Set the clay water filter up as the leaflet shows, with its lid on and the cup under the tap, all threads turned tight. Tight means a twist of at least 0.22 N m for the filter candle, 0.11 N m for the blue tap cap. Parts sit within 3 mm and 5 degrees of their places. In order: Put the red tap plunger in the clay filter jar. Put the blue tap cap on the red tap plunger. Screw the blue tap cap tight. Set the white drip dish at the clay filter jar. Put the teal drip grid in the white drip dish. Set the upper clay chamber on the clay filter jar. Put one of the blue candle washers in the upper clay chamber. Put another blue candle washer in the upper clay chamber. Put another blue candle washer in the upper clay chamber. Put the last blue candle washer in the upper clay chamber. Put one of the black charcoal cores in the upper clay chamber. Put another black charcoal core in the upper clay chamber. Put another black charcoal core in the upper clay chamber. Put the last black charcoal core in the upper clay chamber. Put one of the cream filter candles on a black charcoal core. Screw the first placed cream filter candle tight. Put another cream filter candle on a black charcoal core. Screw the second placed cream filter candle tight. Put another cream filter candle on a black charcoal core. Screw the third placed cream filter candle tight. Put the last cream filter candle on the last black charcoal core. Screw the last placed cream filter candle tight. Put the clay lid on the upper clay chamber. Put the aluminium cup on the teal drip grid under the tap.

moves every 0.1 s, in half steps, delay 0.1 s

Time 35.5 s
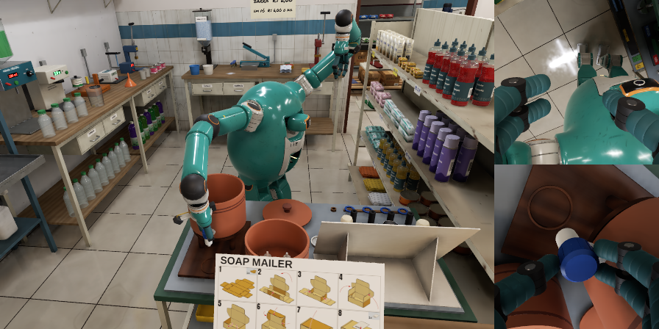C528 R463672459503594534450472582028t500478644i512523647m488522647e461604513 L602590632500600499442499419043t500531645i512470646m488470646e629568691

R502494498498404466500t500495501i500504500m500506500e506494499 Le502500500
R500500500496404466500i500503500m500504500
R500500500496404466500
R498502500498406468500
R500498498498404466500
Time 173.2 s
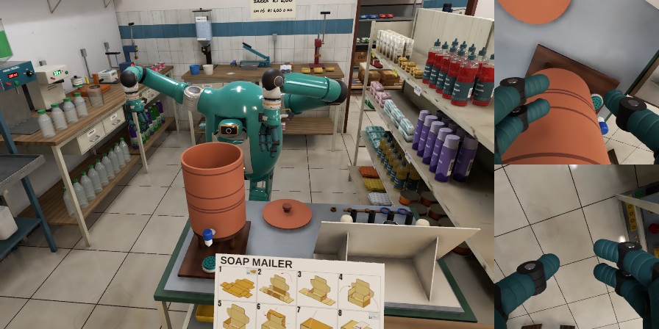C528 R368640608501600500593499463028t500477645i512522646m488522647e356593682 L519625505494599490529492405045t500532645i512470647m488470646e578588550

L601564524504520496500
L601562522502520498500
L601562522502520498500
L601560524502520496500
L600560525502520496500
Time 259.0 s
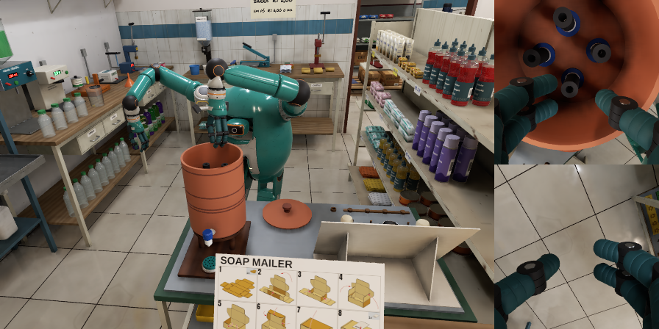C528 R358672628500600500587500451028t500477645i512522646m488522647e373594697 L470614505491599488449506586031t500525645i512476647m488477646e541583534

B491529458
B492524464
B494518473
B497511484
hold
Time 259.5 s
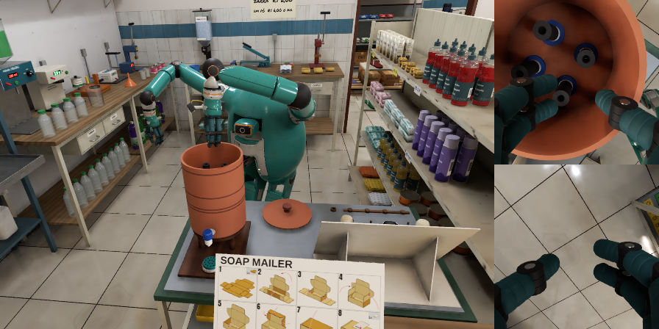C528 R372672644500600500579500439028t500477645i512522646m488522647e397594712 L465614507489599490461506592031t500525645i512476647m488477646e539583526

hold
hold
hold
hold
hold
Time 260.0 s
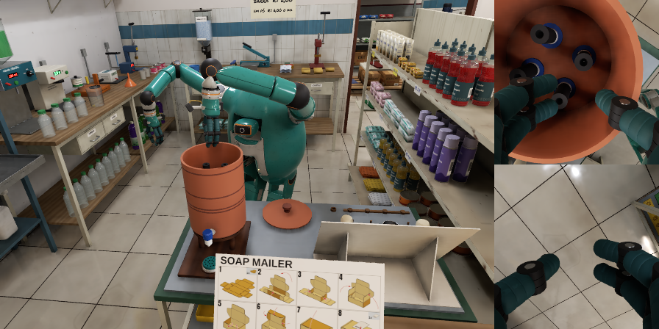C528 R371672645500600500579500439028t500477645i512522646m488522647e399594712 L465614507490599490461506592031t500525645i512476647m488477646e539583525

hold
L516498498500494500500t500502500i500499499m500498500
L538494494502484502500t500509500i500491499m500490500
L567490488504474502500t500509500i500491500
L593490483506466501500
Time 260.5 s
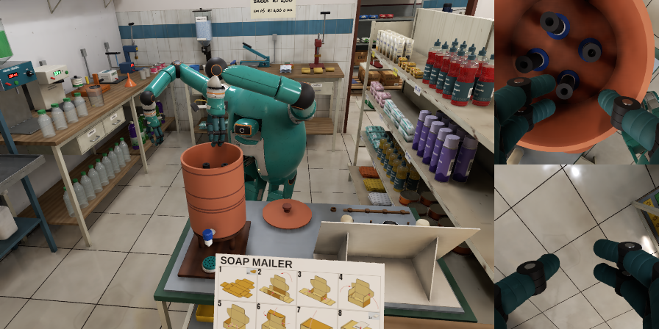C528 R372673645500600500579500439028t500477645i512522646m488522647e399594712 L470613506490599490454504588040t500529646i512472646m488472647e543582524

L608494479506458503500m500497500
L616504478506454501500
L619520480508452501500
L613534481508452501500
L609550481508452501500e599518521
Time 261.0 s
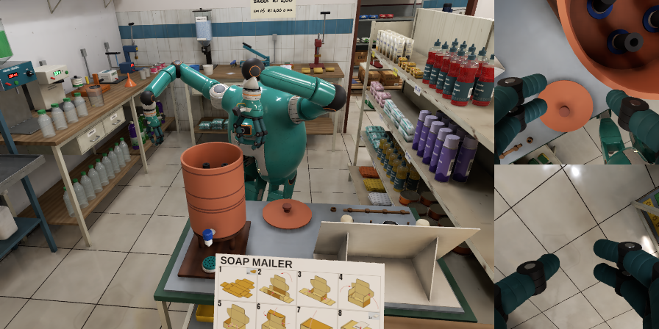C528 R372672645500600500579500439028t500477645i512522646m488522647e399594712 L501615501491599491421498562049t500534646i512467647m488467647e570585524

L605562482508452499500
L605568482506452499500
L602568480506454499500
L604568480506452501500
L603568482506452501500
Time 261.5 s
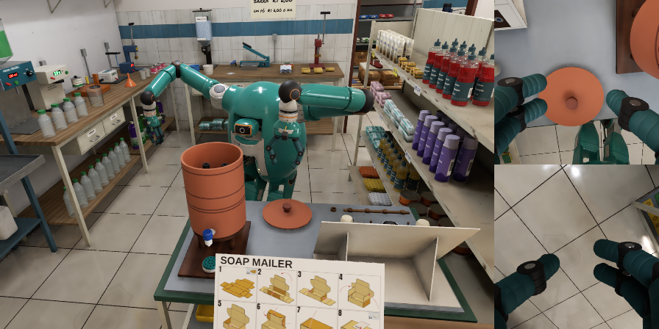C528 R372673645500600500579500439028t500477645i512522646m488522647e399594712 L531632496494600494402495520049t500534646i512467647m488467647e596591532

L603568482506452499500
L603568482506452499500
L604570480504452500500
L602568480504452498500
L603568482504452498500
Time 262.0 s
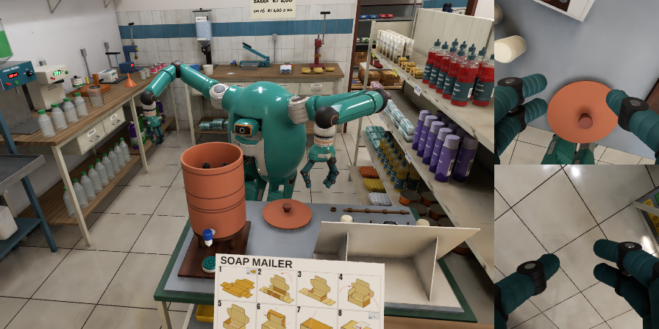C528 R372672645500600500579500439028t500477645i512522646m488522647e399594712 L560652491496600497404495473049t500534646i512467647m488467647e613595545

L603568482504452498500
L604568480504452498500
L601566482504452498500
L595562483502456498500e509508509
L585556484500462498500
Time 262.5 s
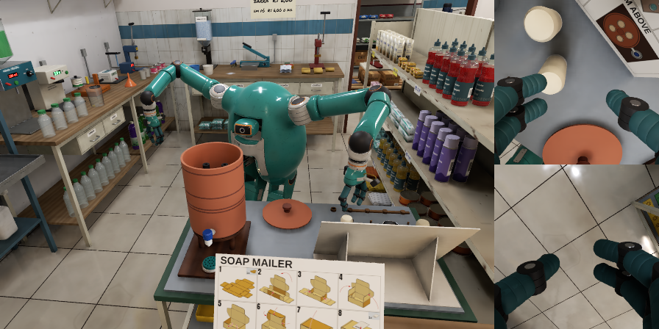C528 R372672645500600500579500439028t500477645i512522646m488522647e399594712 L589670486499600500426499433049t500534646i512467647m488467647e619595552

L561540489500472498500
L540526493502480498500
L518512496
hold
hold
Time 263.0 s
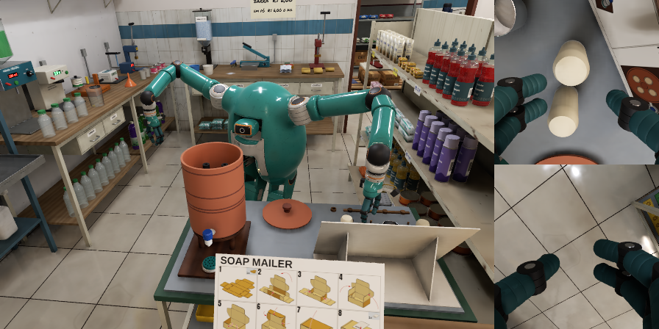C528 R372672645500600500579500439028t500477645i512522646m488522647e399594712 L601678484500600501440501420049t500534646i512467647m488467647e619597552

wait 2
L502510500
L504524502
L504536502
L506544501498498502500
L506546501
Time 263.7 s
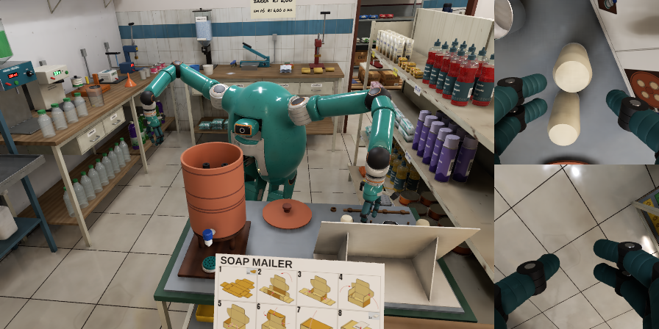C528 R372672645500600500579500439028t500477645i512522646m488522647e399594712 L602683484500600500440501420049t500534646i512467647m488467647e619597551

L506540501
L502528500
L500516500
hold
hold
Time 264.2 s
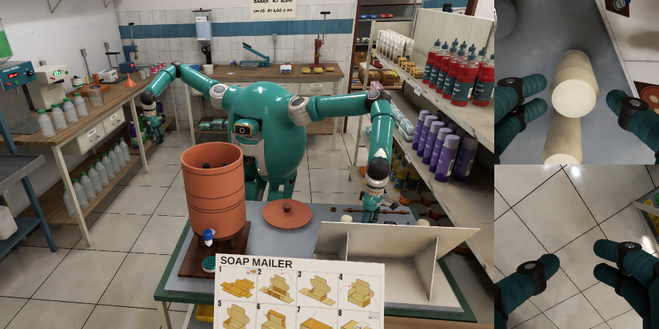C528 R372672645500600500579500439028t500477645i512522646m488522647e399594712 L603692485499600500441499419049t500534646i512467647m488467647e618598549

hold
Lt500492500i500509500m500508500
Lt500488500i500512500m500512500
Lt500488500i500513500m500512500
Lt500500499i500501500m500499500
Lt500495498i500504498m500502499
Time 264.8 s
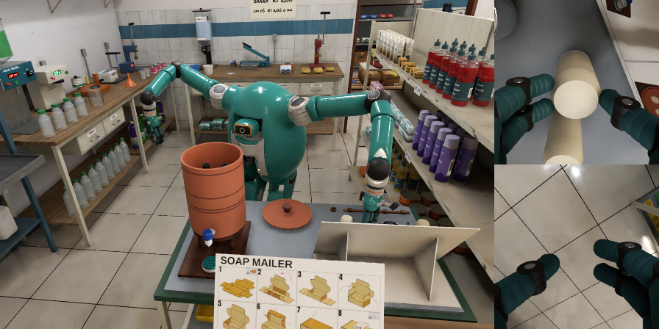C528 R372672645500600500579500439028t500477645i512522646m488522647e399594712 L603692485499600500441499419036t500527646i512474648m488474647e618598549

Lt500489496i500508497m500506498
Lt500486495i500511496m500509497
Lt500487496m500509497
Lt500486496i500513496m500511497
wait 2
L498488500500498500500
L494472499500494500500
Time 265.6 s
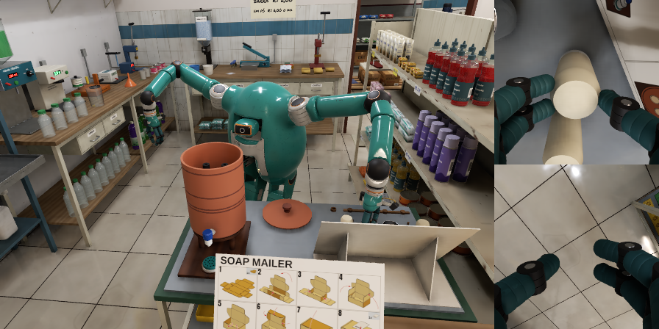C528 R372672645500600500579500439028t500477645i512522646m488522647e399594712 L603692485499600500441499419034t500526645i512474646m488475646e618598549

L482450500498486500500
L466428500496476502500
L448410502496462504500
L436404505497454506500
L426402509495448509500
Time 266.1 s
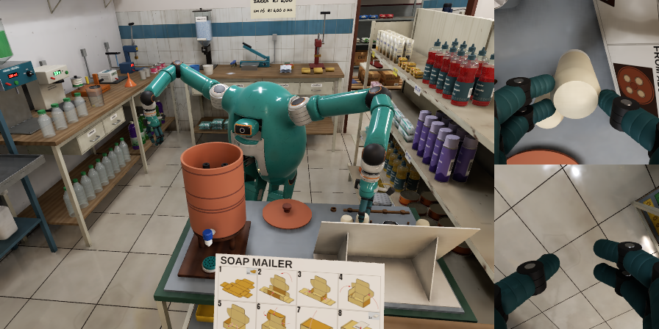C528 R372672645500600500579500439028t500477645i512522646m488522647e399594712 L595677485498600497458496409034t500526645i512474646m488475646e620596553

L419408511495446511500e505500507
L413414512497446510500
L407418515497444512500
L405420515497444512500
L403420513500444514500
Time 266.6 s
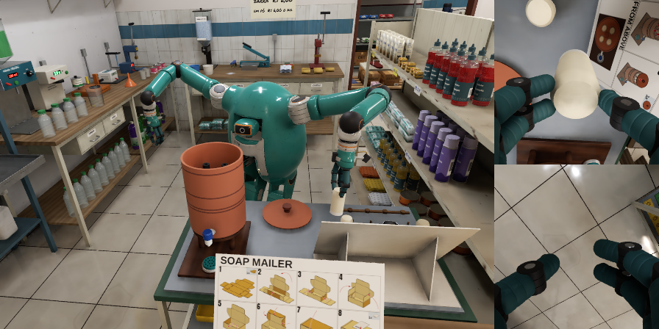C528 R372672645500600500579500439028t500477645i512522646m488522647e399594712 L572652487492599489508490401034t500526645i512474646m488475646e620595554

L403422511500444516500
L405424511500444516500
L405422513500444516500
L403420513500444518500
L403422511502446518500
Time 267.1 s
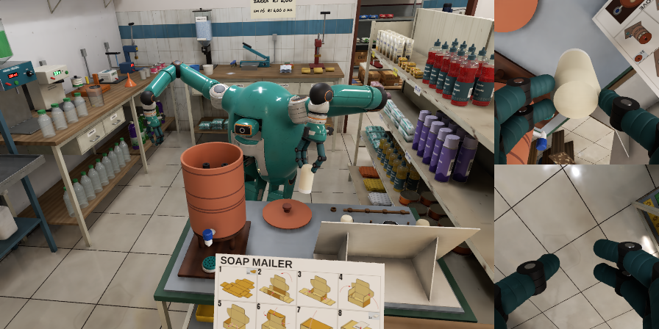C528 R372672645500600500579500439028t500477645i512522646m488522647e399594712 L545630490486597481559493419034t500526645i512474646m488475646e611593543

L403422511502446520500e430478454
L405422511502446520500e429470462
L405418513503446522500
L403422513503448522500
L403430511503448522500
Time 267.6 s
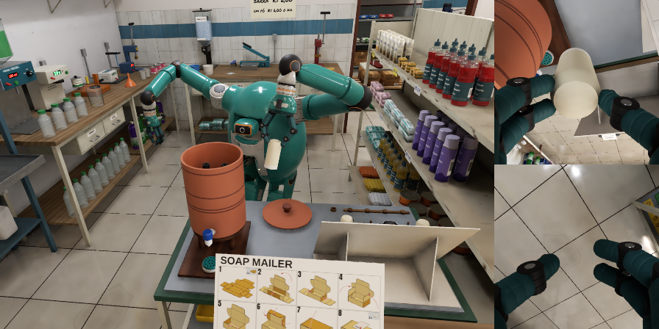C528 R372672645500600500579500439028t500477645i512522646m488522647e399594712 L518607493480594474591508459034t500526645i512474646m488475646e592587531

L397444512505448524500
L399464512505452524500e425460497
L425486511504470514500e458442521
L463498508503486506500e492434537
Re500500502 L490500501502492504500e510434547
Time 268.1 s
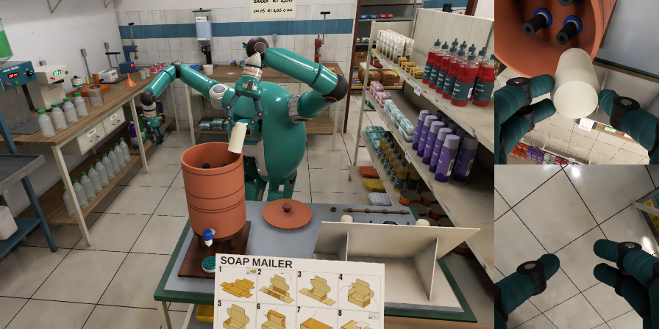C528 R372673645500600500579500439028t500477645i512522646m488522647e399594712 L492595496476592468597526501034t500526645i512474646m488475646e571576529

L495508495502492504500e503448540
L489508495502492504500e495464529
L486502498502494504500e493470525
L486502500502494502500e489470525
L486502502502494502500e482472522
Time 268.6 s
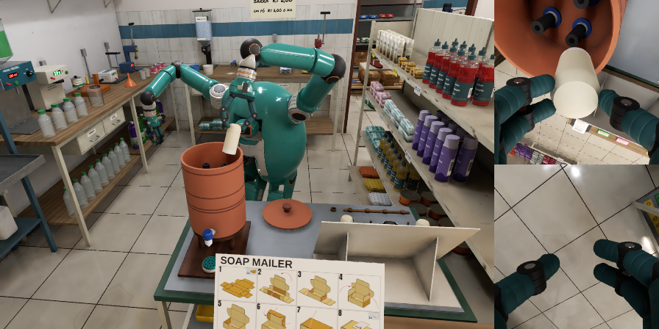C528 R372673645500600500579500439028t500477645i512522646m488522647e399595712 L488596496475591468595529509034t500526645i512474646m488475646e570562539

L486504500502494502500e480474520
L486506498502494502500e480476520
L486502500502494502500e482480518
L483510496506492499500e469488508
L470524485517490492500e434504488
